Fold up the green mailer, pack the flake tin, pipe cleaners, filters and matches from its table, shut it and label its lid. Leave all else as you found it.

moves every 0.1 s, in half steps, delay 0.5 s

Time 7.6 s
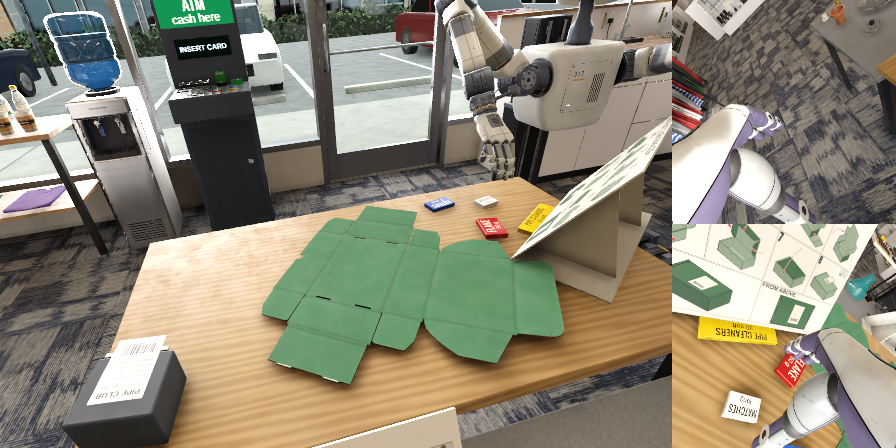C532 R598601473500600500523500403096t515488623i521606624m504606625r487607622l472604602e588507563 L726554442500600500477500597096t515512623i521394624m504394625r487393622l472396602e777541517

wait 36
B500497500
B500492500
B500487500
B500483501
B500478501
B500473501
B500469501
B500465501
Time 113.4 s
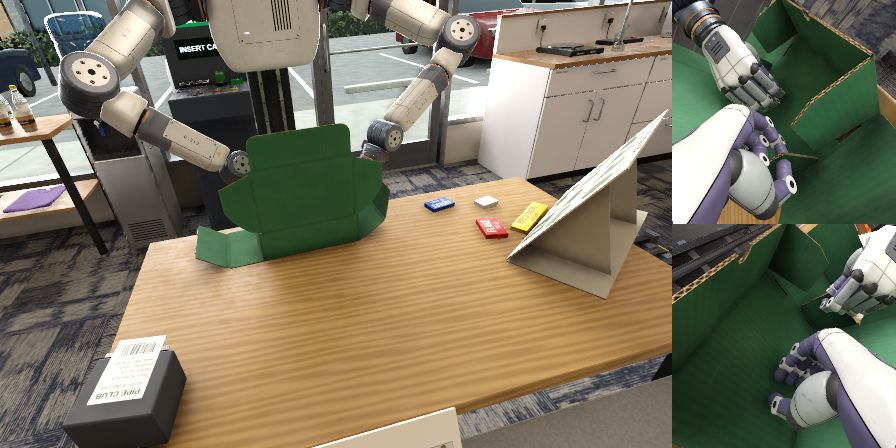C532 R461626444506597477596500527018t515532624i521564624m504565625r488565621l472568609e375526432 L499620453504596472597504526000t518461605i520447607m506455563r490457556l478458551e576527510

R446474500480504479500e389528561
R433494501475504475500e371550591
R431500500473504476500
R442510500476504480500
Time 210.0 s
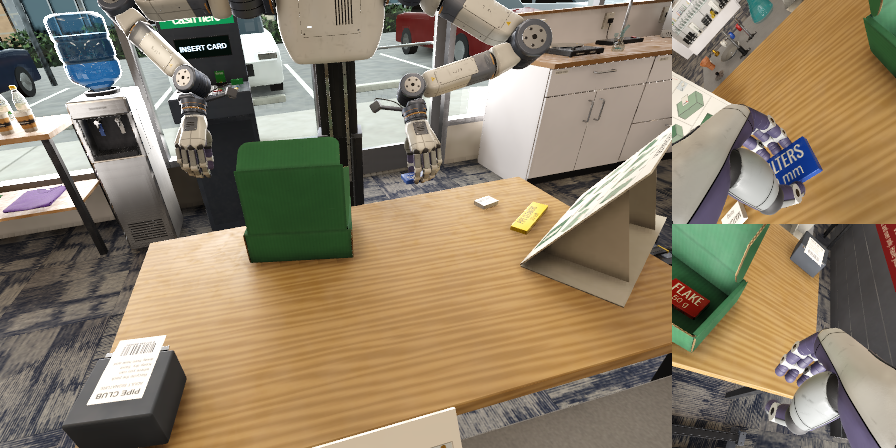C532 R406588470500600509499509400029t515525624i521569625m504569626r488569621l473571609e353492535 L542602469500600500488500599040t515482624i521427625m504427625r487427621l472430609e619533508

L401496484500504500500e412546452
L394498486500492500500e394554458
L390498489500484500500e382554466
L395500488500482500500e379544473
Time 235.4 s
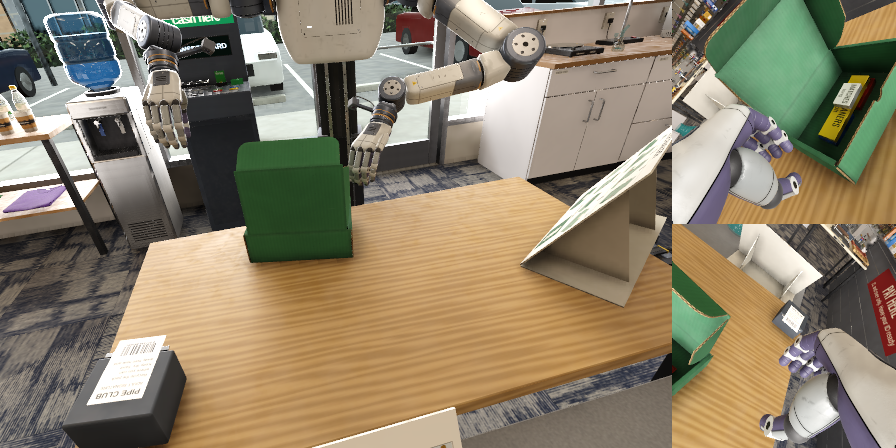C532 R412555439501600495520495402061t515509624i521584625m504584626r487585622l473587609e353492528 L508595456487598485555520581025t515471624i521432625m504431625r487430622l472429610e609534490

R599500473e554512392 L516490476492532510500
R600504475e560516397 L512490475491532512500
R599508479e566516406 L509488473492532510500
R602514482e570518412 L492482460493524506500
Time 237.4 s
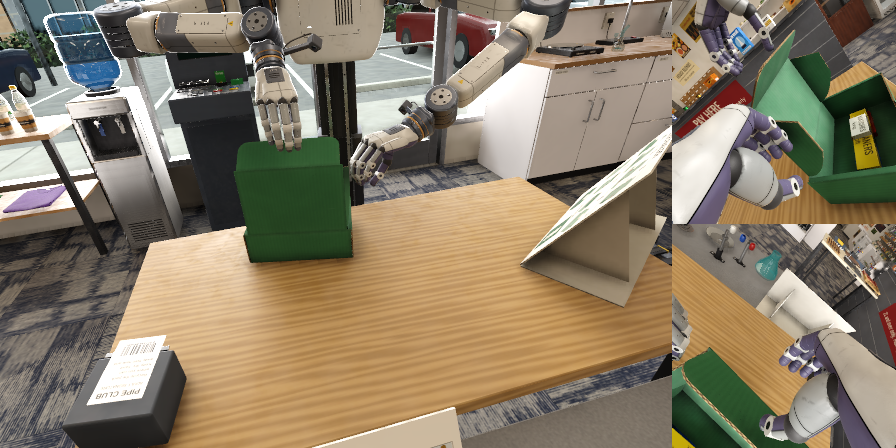C532 R471557423502600492525491404061t515509624i521584625m504585626r487585622l473587609e383504470 L509585433460591485584542533029t515475625i521431625m504431625r487430622l472429610e612511478

R500540548e494522510 L484512524
R502540561e493524512 L493520534
R501544567e494530515 L498526538
R502548565t501499500e495536517 L500532539
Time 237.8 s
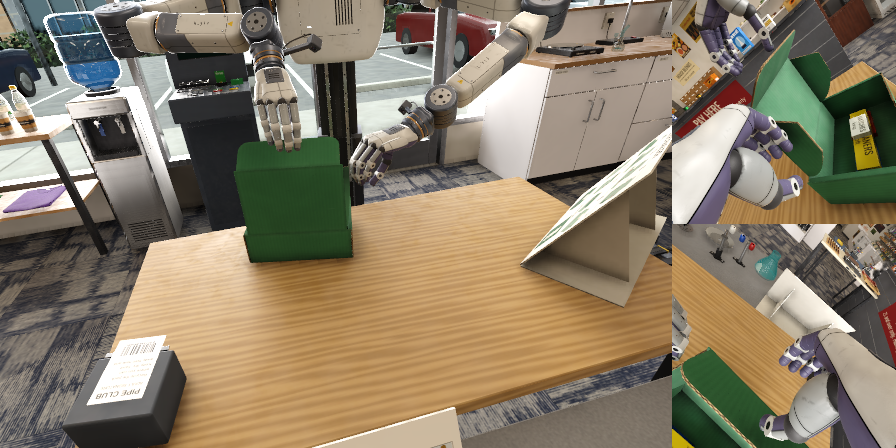C532 R471558424502600491525491404061t515509624i521584625m504585626r487585622l473587609e382505470 L508585434460591485584542533029t515475625i521431625m504431625r487430622l472429610e612511478

R500552560e500538517 L499534534
R500556554e500538515 L499536530m500499501
R499560551498500499500 L500540528
R499556545484500496500 L502538522
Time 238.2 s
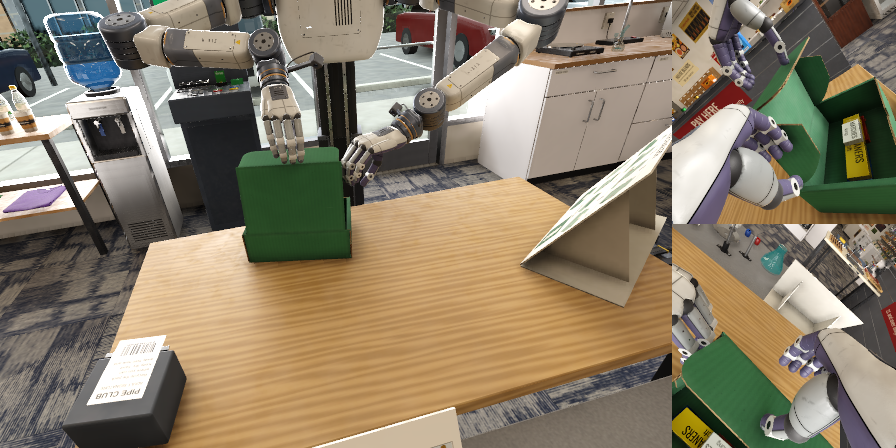C532 R471567433502600492525491404060t514510624i521584625m504585626r487585622l473587609e382510473 L503587438460591485584543533028t515475624i521431625m504432625r487430622l472429610e611516478

R498548538474500494500t501500501 L502534516
R497530525481500494500i500497500 L501522509m501499500
hold
R501502498498500499500t499504500i500498500m500499500r500495500l500495500
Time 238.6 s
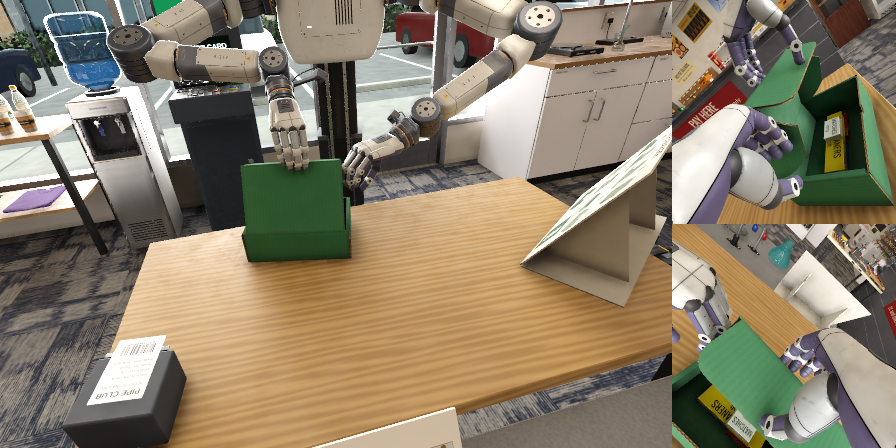C532 R471577446502600491525491404061t515509624i521586625m504585626r487585622l473587609e381518476 L504594446460591485584543533028t515475625i521431625m504432625r487430622l472429610e612524484

Rt499509499i500496500m500498499 Lm500499499
R501502498
hold
Rt500507500i500495500m500497500r500497500l499497500 L498500499m499499500
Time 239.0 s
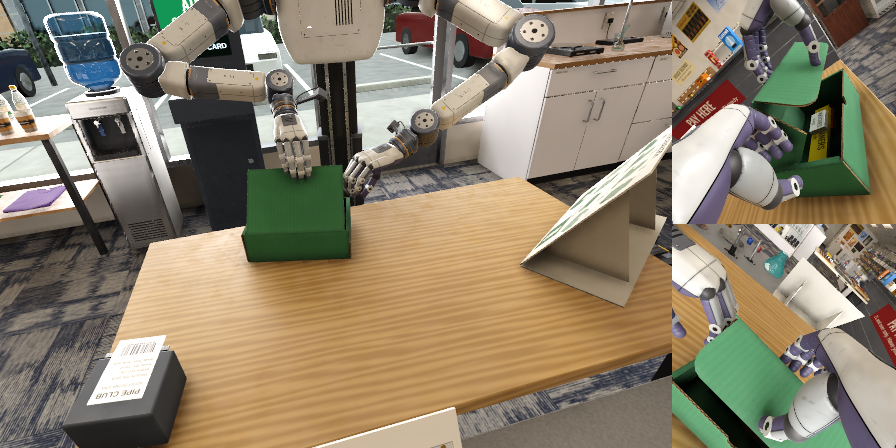C532 R471586453505598479524478405064t516507625i521587625m504585626r487585622l473587609e380528483 L504601450460591485584543533029t515475625i521431625m504431626r487430622l472429610e612530488

Ri500494500 Lt500503500i500497500m499496500r500498500l501497500
Rt500506500m500497500r500497500 L508500490501500498500t500514500i500485500m499488500r500486500l501486500
Rm500497500r500498500l500498500 L524498477501500496500t500526500i500471500m500470499r500476500l500479498
Rt500503500r500498500l500498500 L540500460502500494500t500532499i500456495m500462499r500473501l499475494
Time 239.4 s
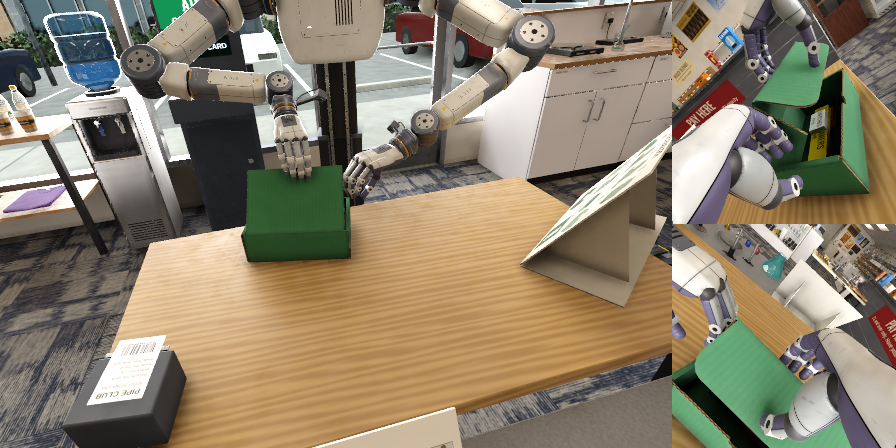C532 R471586453506597478524478405058t515511624i521585625m504583625r488581622l473582609e380528483 L504601450460590485584543533029t515475625i521431625m505432625r487430622l472429610e612530489

Rt500502500r500498500 L547502446502500494500i500469495m501475499r500480500l500483494
Rt500501500i500497500 L536508437503500493500t500514498i500480494m500488500r500488499l500489496
Rt499500500 L518516428504502489500i500494497m500499501r500491499
Ri500498500 L503522423504502489500i500502501m500500501r500494499
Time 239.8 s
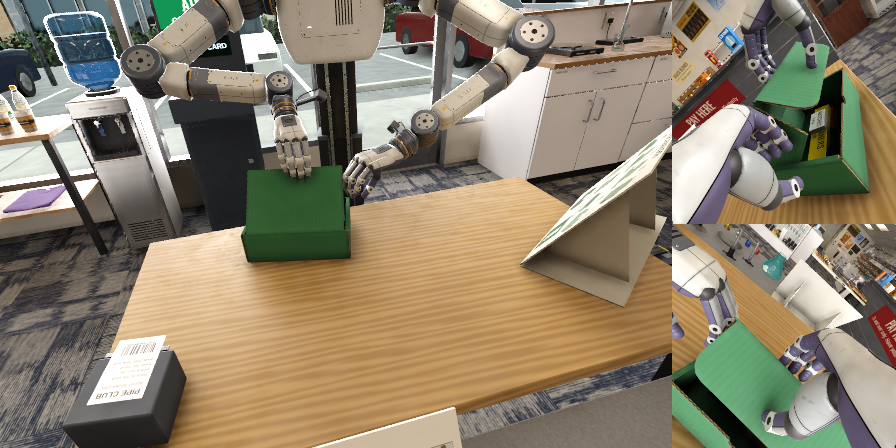C532 R471587453506597478524478405053t515514625i521584625m504581625r488578622l472580609e380528483 L504601449461591485584542533036t515479625i521428625m504428625r487427622l473425610e612529488

L494524422504502489500i500505502l500497499
Rt499500500 L489528425504502489500i500505502
Ri500499500 L485528423503504488500
L477530428502506490500
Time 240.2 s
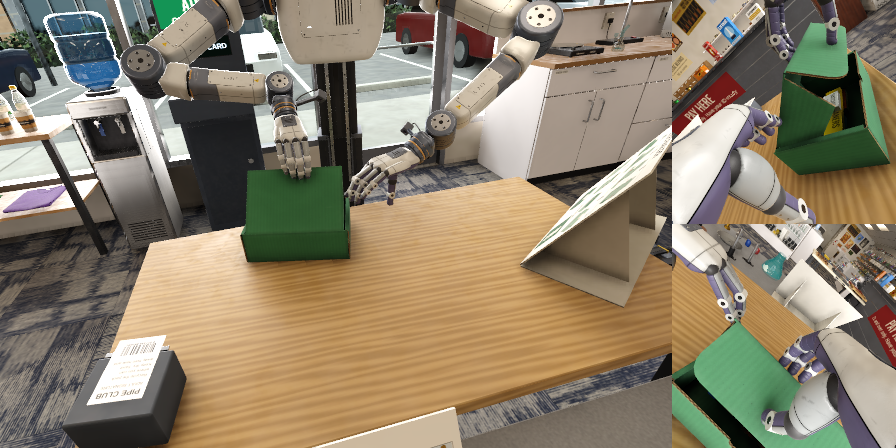C532 R471587453505597478524478405052t515514625i521583625m504579625r488576622l472578609e380528483 L513602439464592486586538534096t515510624i521390622m504394624r487399623l472400604e612521483

L464528434502510490500
L446526451501516492500
Rm500501500 L432524466500520494500e405520469
L425522483501520496500
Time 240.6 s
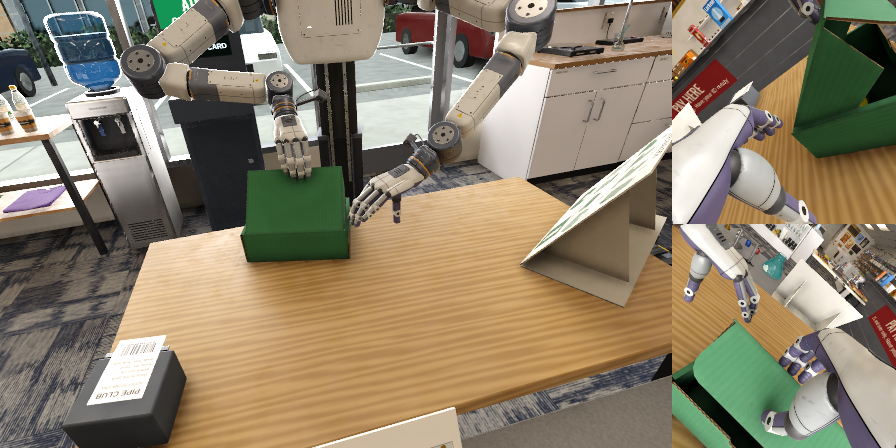C532 R471587453506597478524478405052t515513625i521582625m504579625r488575622l472578609e381528483 L513607423472595490589530533096t515512623i521393624m504394625r487393622l472396603e600516469

L421518492501522498500
L420514500499522497500
L421514509499522497500
L423510515500524500500e426530507
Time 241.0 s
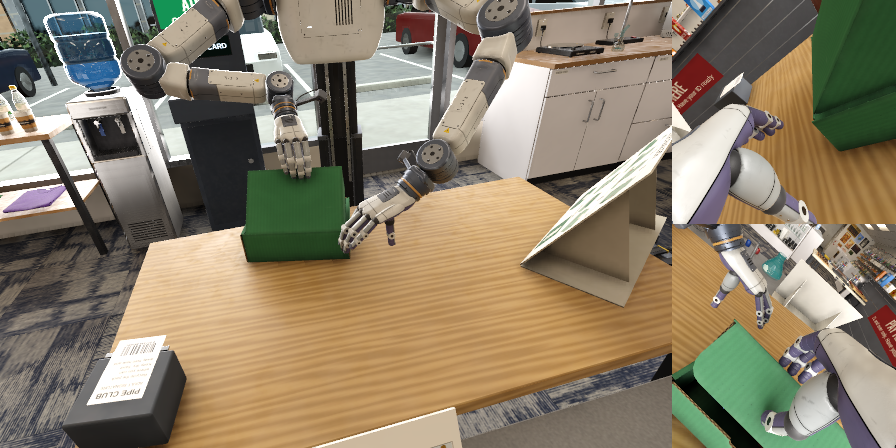C532 R471587453505597478524478405053t515513625i521582625m504579625r488575622l472578609e381528483 L506613409477597494593523527096t515512623i521394624m504394625r487393622l472397603e582517458

L429508517500522500500e430530509
L449506525500516500500e457514504
L473504530e494496500
L492502525
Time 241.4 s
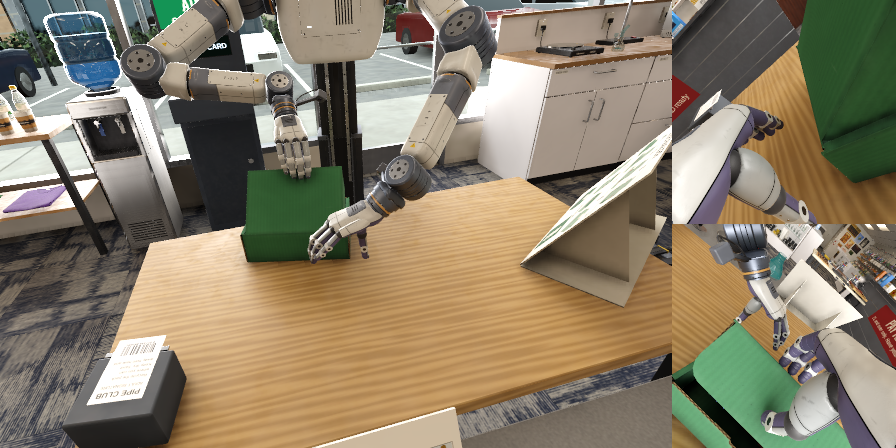C532 R471587453506597478524478405053t515513625i521582625m504580625r488575622l472578609e381528483 L492617407479598498597522513096t515512623i521394624m504394625r487393622l472397603e562522454

L500500511
hold
hold
hold
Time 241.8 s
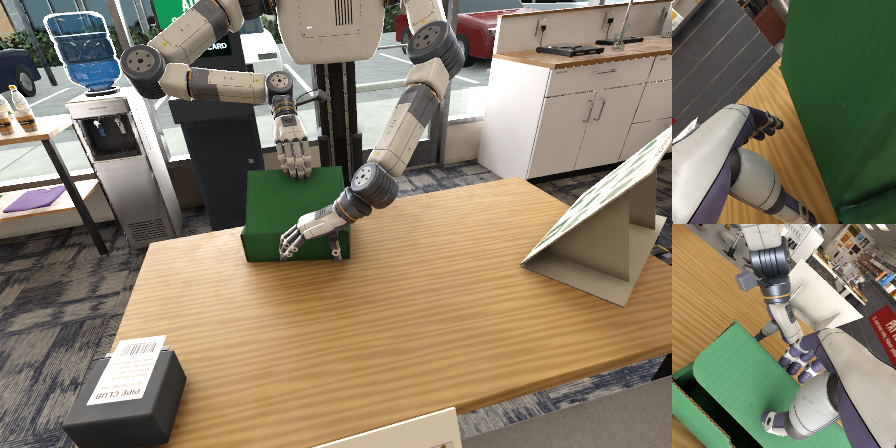C532 R471587453506597478524478405053t515513625i521582625m504580625r488575622l472578609e381528483 L475619411479598501598521496096t515512623i521394624m504394625r487393622l472397603e549527455

hold
R494508498494502500500 L500500506
R490514498488506497500 L499500514
R490520498486506497500m500499500l500499500 L499500514
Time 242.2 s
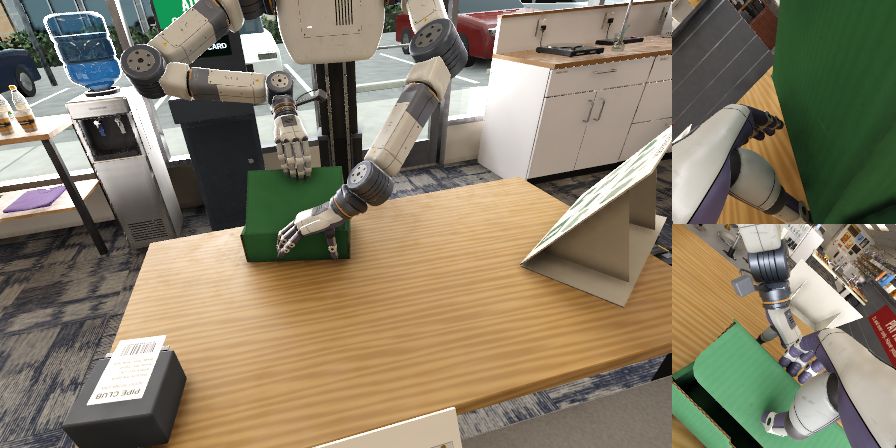C532 R471587453505597478524478405053t515513625i521582625m504580625r488575622l472578609e381528483 L474619414479598501598521496096t515512623i521394624m504394625r487393622l472397603e550526455

R494522498486502497500t500497500i500502500m500505500r500510500l500509500 L497500512
R497526497486500497500 L500500506
R499524493488500497500t499501500i500499500m500499500r500498500l500499500e504512506 L500502504
R499524491492500499500t499498500i500502500m500502500r500503500l500503500e506508500
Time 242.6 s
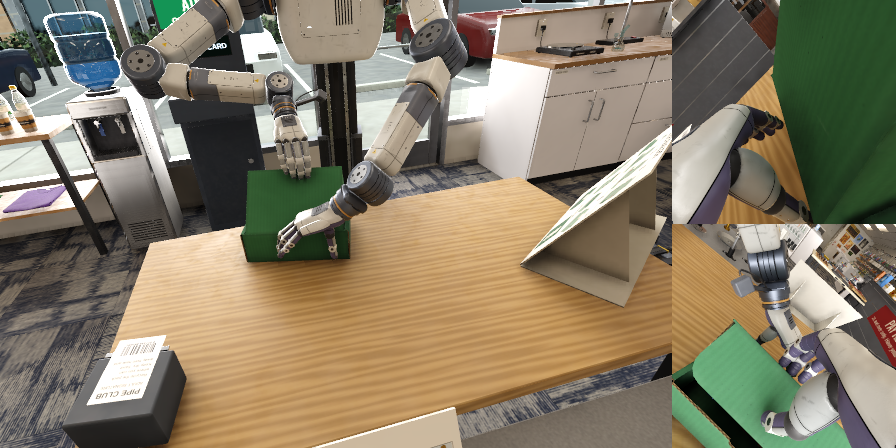C532 R471587453506597477523476406053t515513625i521582625m504580625r488575622l472578609e380528483 L474619415479598501598521496096t515512623i521394624m504394625r487393622l472397603e550526455

R499522491494500500500t498499500 Li502500500
Ri500502500
hold
Li503500500
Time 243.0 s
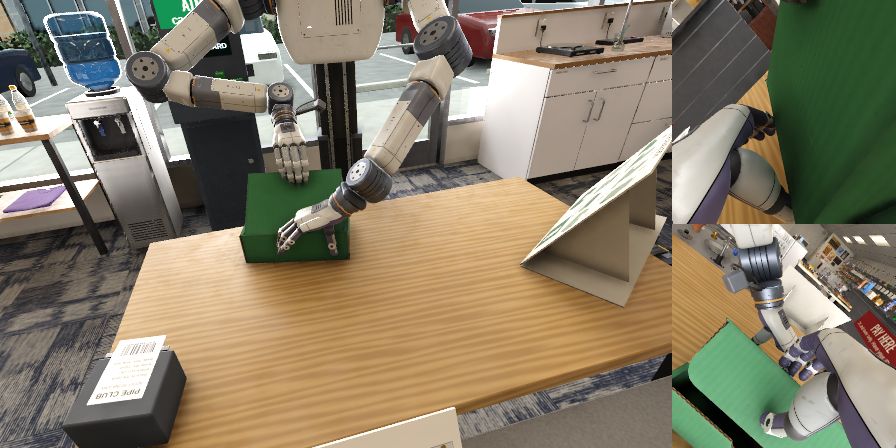C532 R470591452507594468521467408058t516510625i521583625m504583625r488582622l472585609e380532487 L474619417479598501598521496096t515512623i520394624m504394625r487393622l472397603e552525455

R500500500500500500500t497503499 L500500500500500500500
hold
hold
Rt498503500
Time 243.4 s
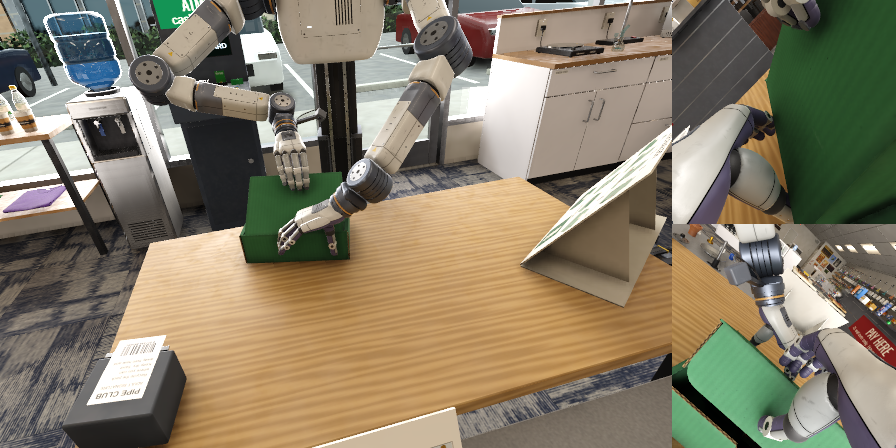C532 R470594451508593464520463409063t516507625i521585625m504585625r488585622l472588609e381534487 L474619417479598501598521496096t515512623i520394624m504394625r487393622l472397603e552525455

hold
R497508497496500500500
R496528500486500499500t498504500 L499502502i502501500
R494544504476500495500t498504501 L499502504498504499500i502502501
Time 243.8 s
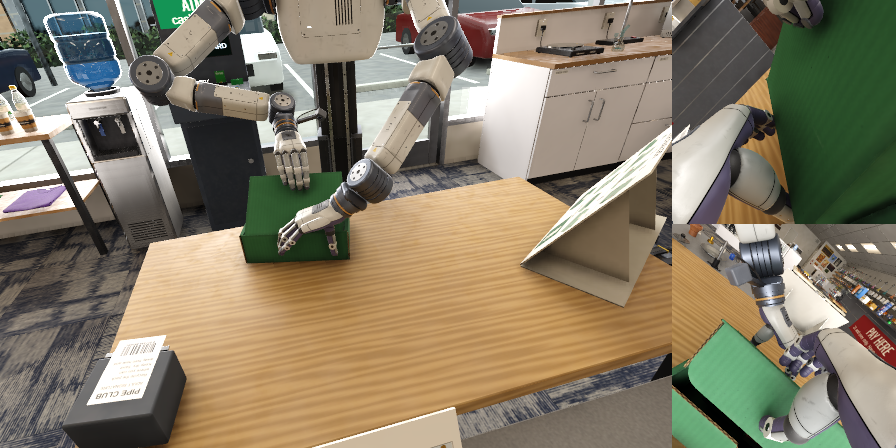C532 R470594451508593464520463409062t515507624i521585625m504585625r488585622l472588609e381534487 L474619417479598501598521497096t515512623i521395624m504394625r487393622l472397603e553525455

R496542511473500493500 Li501504501
R497530512476498495500 L499502504i501505502
R499516508486498497500 Li501505501
R499506502494500500500 Li502505501
hold
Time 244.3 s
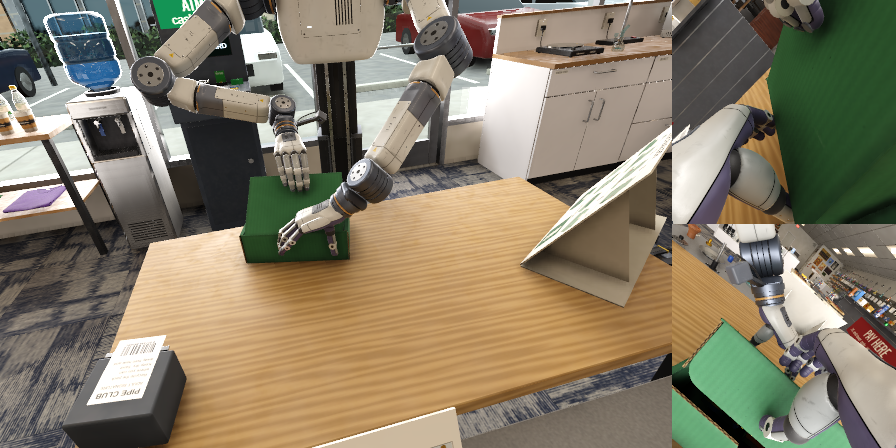C532 R470596451508591461520460411062t515508624i521585625m504585625r488585622l472588609e382536488 L474619417479598501598521497096t515512623i521395624m504394625r487393622l472397603e552525455

Li502506502
R498502499502500501500t499499500i500502500m500503500r500503500l500502500 Li502506502
R493502501510498502500t499498500e493486491 Li501507502
R490504504520498504500t499495499i500505500m500505500r500505500l500504499 L502502501i501504501
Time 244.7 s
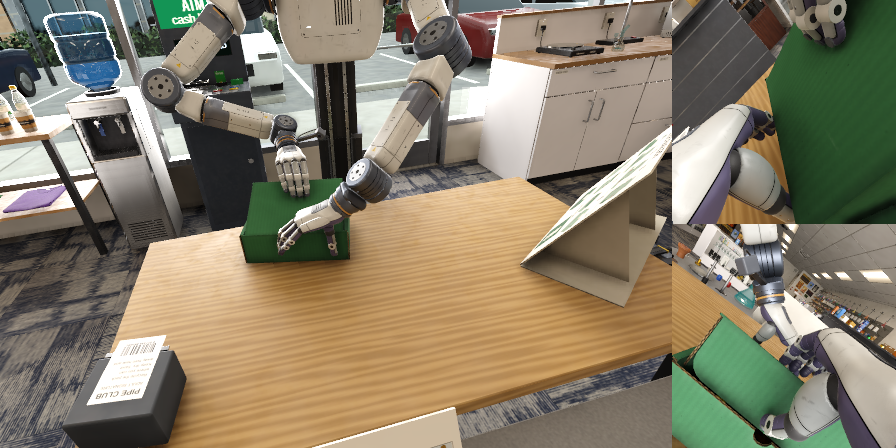C532 R470602453512584447519446418061t515509625i521585625m504585625r488585622l472588609e383541493 L474619417479598501598521496096t515512623i521397625m504394625r487393622l472397603e552525455

R492512510526500506500t499495499i500505500 L501502492500500500500
R496520516526500506500t499493499i500506500m500505500r500506500l500505498 L500502485
R499526519526500506500t500495500i500504500m500504500 L497500481i500495499
R498528516524500505500t501497500m500503500 L498500484i500490498
